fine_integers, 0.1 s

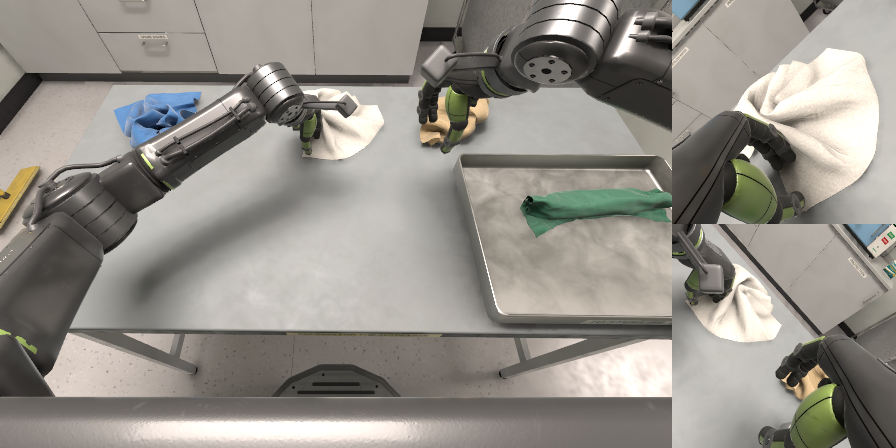R 477 -155 982, 0 0 -100, 97 25 0, 51, tips 15 14 124, 23 79 125, 6 79 125, -10 40 66, -22 39 60. L 602 53 838, 3 -1 -100, -99 15 -3, 29, tips 15 -25 125, 24 -69 126, 6 -69 125, -9 -40 66, -21 -39 60. Base. Head 0 58. Camera 92 -1 1328, 53 0 -85, 0 -100 0
47652,-15523,98184,19246,24815,38,5065,1490,1373,12431,2340,7935,12533,619,7942,12536,-973,4002,6578,-2150,3934,5962,60246,5324,83821,-20362,23753,-384,2927,1452,-2476,12462,2401,-6895,12566,591,-6910,12529,-948,-4040,6635,-2133,-3906,5957,0,0,0,3,10125

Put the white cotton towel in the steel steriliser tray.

47654,-15534,98176,19242,24809,22,5021,1485,1378,12435,2324,7960,12524,625,7950,12558,-977,3993,6576,-2128,3938,5970,60228,5296,83384,-20352,23750,-399,2921,1466,-2458,12465,2407,-6914,12570,588,-6928,12535,-949,-4041,6647,-2141,-3943,5922,-1,-8,1,-3,10124
